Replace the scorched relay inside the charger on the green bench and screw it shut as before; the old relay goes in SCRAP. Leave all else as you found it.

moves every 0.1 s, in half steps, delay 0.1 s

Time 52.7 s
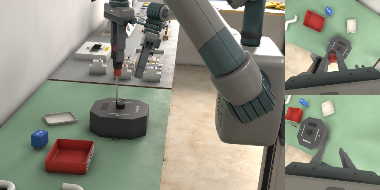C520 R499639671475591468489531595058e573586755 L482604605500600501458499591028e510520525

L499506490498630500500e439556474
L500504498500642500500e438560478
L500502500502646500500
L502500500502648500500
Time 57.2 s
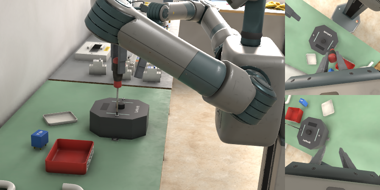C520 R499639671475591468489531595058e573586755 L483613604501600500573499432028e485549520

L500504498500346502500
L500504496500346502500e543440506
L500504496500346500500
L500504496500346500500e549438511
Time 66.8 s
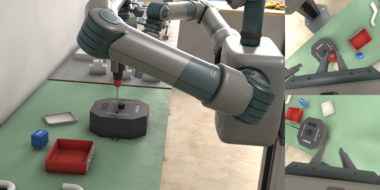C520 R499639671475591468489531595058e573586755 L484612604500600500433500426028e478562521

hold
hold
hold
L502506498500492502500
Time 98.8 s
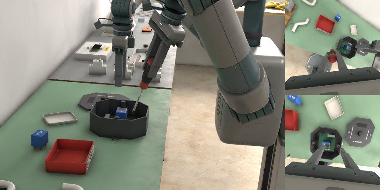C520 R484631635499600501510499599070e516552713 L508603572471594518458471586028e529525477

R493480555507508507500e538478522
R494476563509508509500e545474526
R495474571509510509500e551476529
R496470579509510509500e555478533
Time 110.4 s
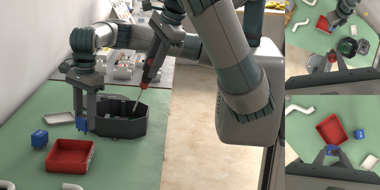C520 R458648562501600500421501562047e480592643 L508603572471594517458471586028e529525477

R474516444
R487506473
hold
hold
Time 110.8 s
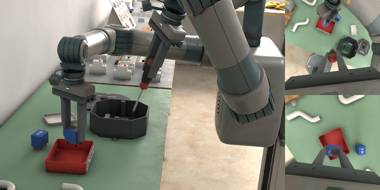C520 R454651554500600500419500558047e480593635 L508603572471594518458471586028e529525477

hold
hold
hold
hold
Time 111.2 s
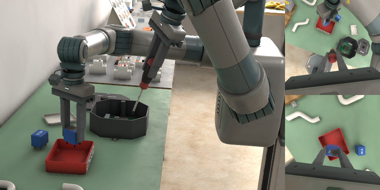C520 R454651554500600500419500558047e480593635 L508603572471594518458471586028e529525477

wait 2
R502522504
R502548504
R502566502
R502566502
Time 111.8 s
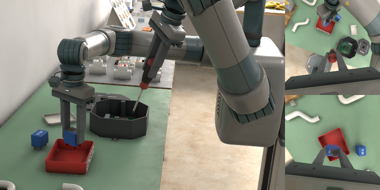C520 R454655555500600500419500558047e480596635 L508603572471594518458471586028e529525477

R502556502
R502544502
R502526502
hold
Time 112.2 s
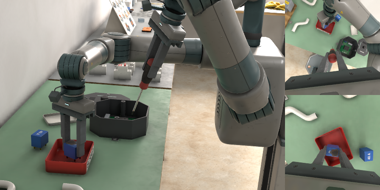C520 R454664554500600500419500558047e480601636 L508603572471594518458471586028e529525477

hold
hold
R502500502500500500523
hold
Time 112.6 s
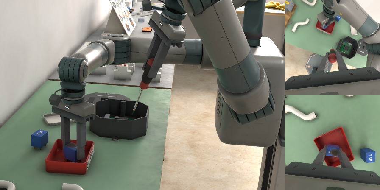C520 R454665555500600500419500558050e480601636 L508603572471594518458471586028e529525477

hold
hold
R502484502
R502458502
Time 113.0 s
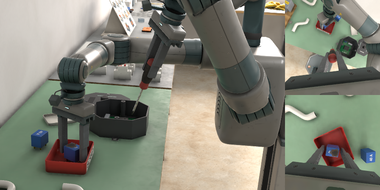C520 R454665555500600500419500558070e480601636 L508603572471594518458471586028e529525477

R497428506500492500500
R485402515500476500500
R461404532500460500500
R431430553500450500500
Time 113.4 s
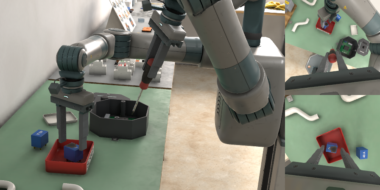C520 R451651557500600500412500547070e480594636 L508603572471594518458471586028e529525477

R407462571500448500500
R394486583500448500500
R395502581500448502500
R405518574500446502500
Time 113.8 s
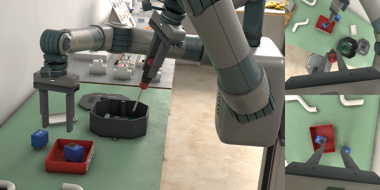C520 R436648568501600500403501524070e480592640 L508603572471594518458471586028e529525477

R422530562500446502500
R440534548500446502500
R461530532500432502500
R480518518500408502500
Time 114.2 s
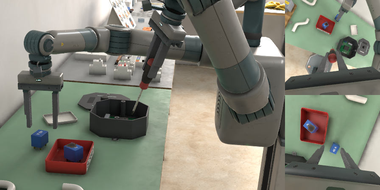C520 R424654577500600500401500487070e479595641 L508603572471594518458471586028e529525477

R493508509500382502500
R500500504500368502500
R502498502500362500500
R502498502500360500500
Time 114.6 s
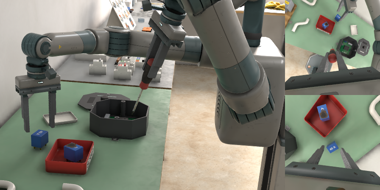C520 R424655577500600500426500433070e479596642 L508603572471594518458471586028e529525477

R502498502500382500500
R502498502500424500500
hold
R502498502500488500500
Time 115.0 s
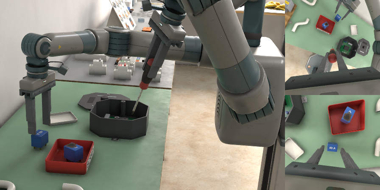C520 R424655577500600500469500405070e479596641 L508603572471594518458471586028e529525477

hold
hold
hold
R502522502
R502546502
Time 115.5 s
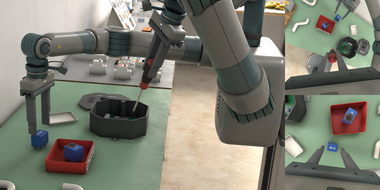C520 R424655577500600500470500405070e479596641 L508603572471594518458471586028e529525477

R502564502
R502562502
R502542502
R502522502
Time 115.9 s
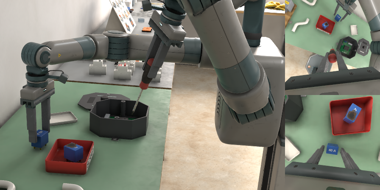C520 R424664577500600500470500405070e479601642 L508603572471594518458471586028e529525477

hold
hold
hold
R502498502500502502460
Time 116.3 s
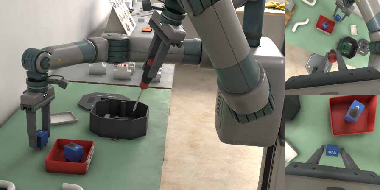C520 R424666577500600500470500405070e479602642 L508603572471594518458471586028e529525477

R502498502500502502460
R502496502500500502460
R502496502500500500490
R502486502500500500490
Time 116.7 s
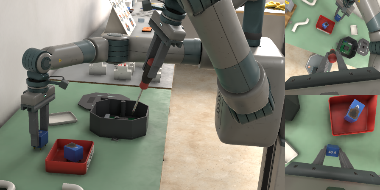C520 R424666577500600500470500405047e479602642 L508603572471594518458471586028e529525477

R502468502500500500490
R502460502
R504468502
R504482502
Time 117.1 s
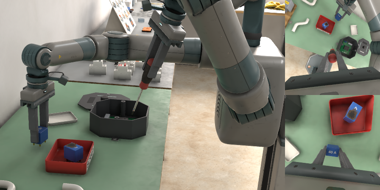C520 R424662577500600500470500405047e479600642 L508603572471594518458471586028e529525477

hold
hold
hold
R511474507500516500500
R519448514500532500500
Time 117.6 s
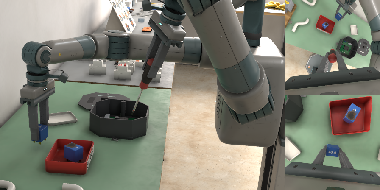C520 R424661577500600500468500405047e479599642 L508603572471594518458471586028e529525477

R533416525500546500500
R546400536498552500500
R567408550498554500500
R585430564500554498500
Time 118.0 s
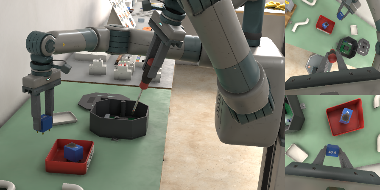C520 R428649580499600500448500415047e479591651 L508603572471594518458471586028e529525477

R600458575500552498500
R608480580500552498500
R611492584500552498500
R613496583500554498500
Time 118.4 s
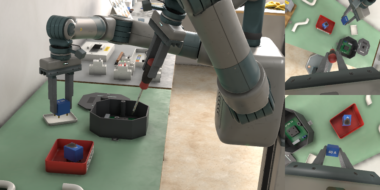C520 R443642591498600500425499433047e481589669 L508603572471594518458471586028e529525477

R613498583500554496500
R615498583500554496500
R613500583500554496500
R613500583500552498500
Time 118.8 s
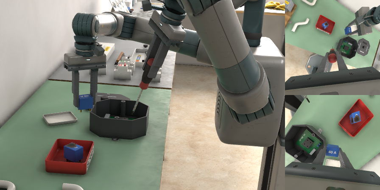C520 R463642606499600500408499461047e486589687 L508603572471594518458471586028e529525477

R613500583500552498500
R610500582500552498500
R600500573500554498500
R584500560500558498500
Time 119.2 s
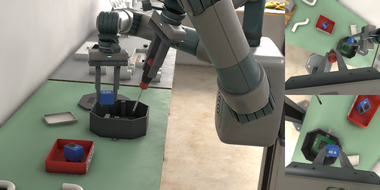C520 R478642617499600499401499486047e493588701 L508603572471594518458471586028e529525477

R556500539500582498500
R530498521500608498500
R513498507500632498500
R504498502500642498500
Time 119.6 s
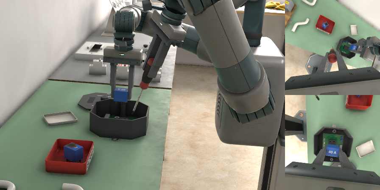C520 R487642623499600500405499531047e497585707 L508603572471594517458471586028e529525477

R502498500500644500500e508468501
R502498500500644500500
R502498500500646500500
R502502500498638500500e510470501
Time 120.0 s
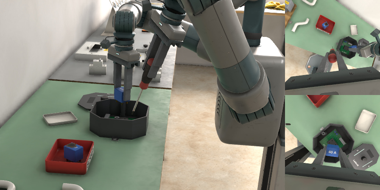C520 R487642623500600500455500589047e498580707 L508603572471594518458471586028e529525477

R502524500498602500500
R502550502
R502574502500524500500
R502578500
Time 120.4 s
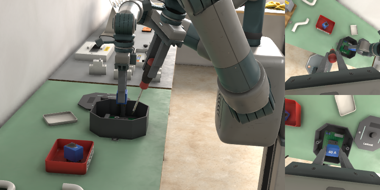C520 R487647623500600500507500600047e498581708 L508603572471594518458471586028e529525477

R502558500
hold
R504510500
hold
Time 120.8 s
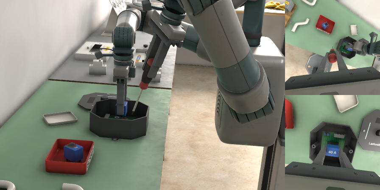C520 R487656623500600500509500600047e497585707 L508603572471594518458471586028e529525477

hold
hold
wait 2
R500504500
R500508500
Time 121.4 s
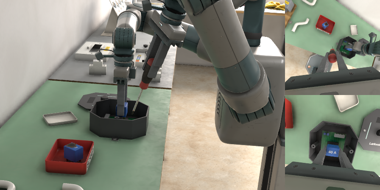C520 R487656623500600500509500600047e497586707 L508603572471594518458471586028e529525477

R500514500
R502516500
R502516500
R504516500
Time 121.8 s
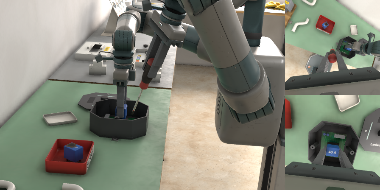C520 R486659623500600500509500600047e497587707 L508603572471594518458471586028e529525477

R502518500
R502520500
hold
hold
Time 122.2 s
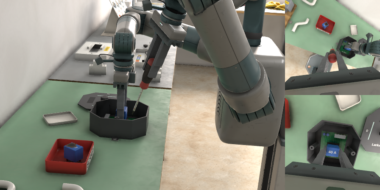C520 R487661623500600500509500600047e496588707 L508603572471594518458471586028e529525477

hold
R502516500
R502522502
R502526500
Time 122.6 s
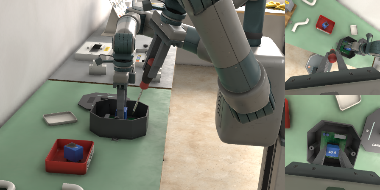C520 R487661623500600500509500600047e496589707 L508603572471594518458471586028e529525477

R502526500
R502522500
hold
hold
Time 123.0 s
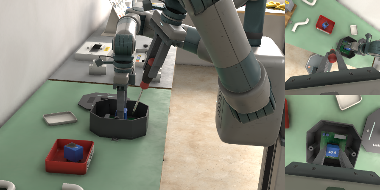C520 R487662623500600500509500600047e496589707 L508603572471594518458471586028e529525477

R502516500
R502508500
R502502500
R502496500
hold
R502494500
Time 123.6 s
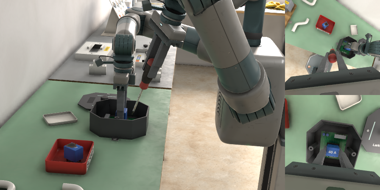C520 R487662623500600500509500600047e496589707 L508603572471594517458471586028e529525477

hold
hold
R502496500
R502498500500500500523
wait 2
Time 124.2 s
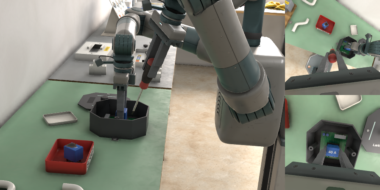C520 R486662623500600500509500600070e496589707 L508603572471594518458471586028e529525477

hold
R502496502
R502474502e504480500
R502448502e508462501
R497420512500498504500
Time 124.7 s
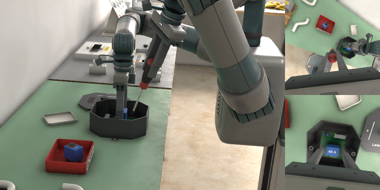C520 R486657624500600500509500600070e497587707 L508603572471594517458471586028e529525477

R491408529501494506496
R478428562499486512500
R467458594498480516500
R459486617498476520500
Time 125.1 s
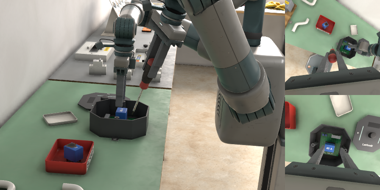C520 R484647631495600499503501600066e503581715 L508603572471594518458471586028e529525477

R456498625498474522495
R454502627498474524500e601534609
R454502625498474524500
R456502625498474524500
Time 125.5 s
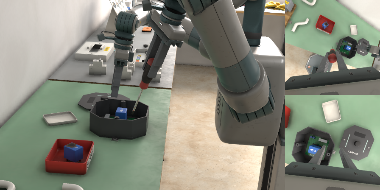C520 R476647651483598496489502599061e519586732 L508603573471594518458471586028e529525477

R456504623500476524496
R459516615500478520500
R464530604500482516500
R472546585
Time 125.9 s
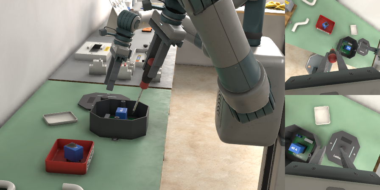C520 R469649670472596492476501597057e535593744 L508603573471594518458471586028e529525477

R477556569501494506500
R485556552e534526519
R488548537
R494530523
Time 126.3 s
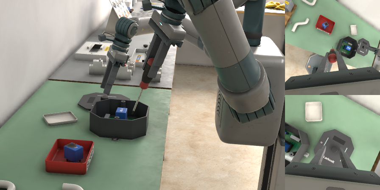C520 R466658680470595491473500596057e543598748 L508603573471594517458471586028e529525477

R499516510
hold
hold
hold
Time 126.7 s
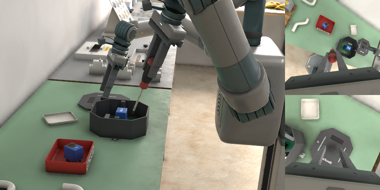C520 R466661681470595492473500596057e543599749 L508603573471594517458471586028e529525477

hold
hold
hold
R502496496
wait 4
R502510498
R502524498500500502500
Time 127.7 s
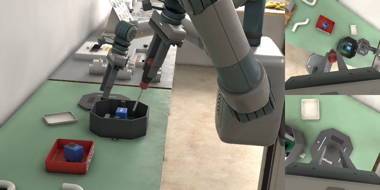C520 R466660681470595492473500596057e543599749 L508603573471594517458471586028e529525477

R502534496
R502536498
R502526498500498500500
R502514498
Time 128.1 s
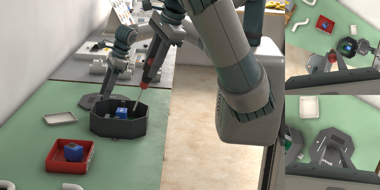C520 R466666681470595492473500596057e543602749 L508603573471594517458471586028e529525477

hold
hold
hold
R502498498500500500460
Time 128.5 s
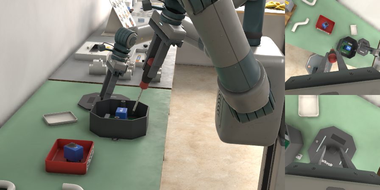C520 R466667680470595491473500596057e543602749 L508603573471594517458471586028e529525477

R502498498500500500460
R502498498500500500460
R502498498500500500469
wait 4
R502472500
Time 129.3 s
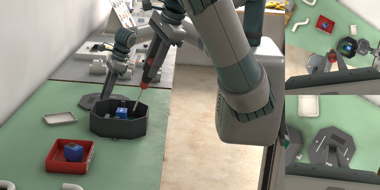C520 R466667680470595491473500596030e543602749 L508603573471594517458471586028e529525477

R502444500
R502406500
R504384496e495452494
R506376481
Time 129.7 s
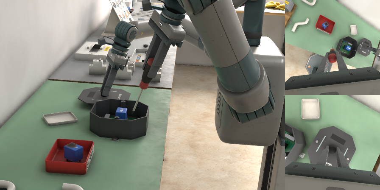C520 R466654681470595491473500596030e543598749 L508603573471594517458471586028e529525477

R512386463
R523418431
R535454402
R541484381
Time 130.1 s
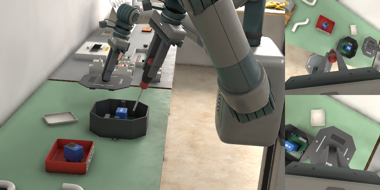C520 R468642672470595491473500596030e538591745 L508603573471594517458471586028e529525477

R544496371e418468446
R545498369500500500500
R545500369
R545498369
